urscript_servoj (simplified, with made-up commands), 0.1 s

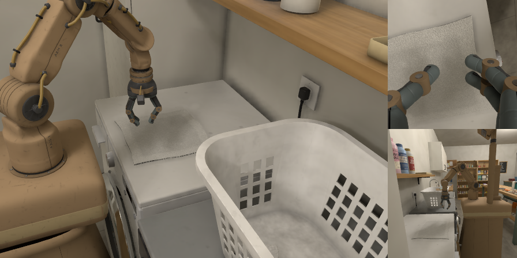R joints -27 33 104 -14 51 -149, 340 143 139, 0 -1 -100, -96 28 -1, 24, tips 0 -20 122, 10 19 123, -10 19 123. Torso joints 532. Camera 101 -717 679, 35 77 -54, 92 -40 3
servoj([-0.4755, 0.5673, 1.8164, -0.2483, 0.8862, -2.6028])
rq_move(197)
set_thumb([0.000, -0.020, 0.122])
set_index([0.010, 0.019, 0.123])
set_middle([-0.010, 0.019, 0.123])
set_torso([0.532])

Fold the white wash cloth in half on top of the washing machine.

servoj([-0.5870, 0.6815, 1.7762, -0.1959, 0.7973, -2.6342])
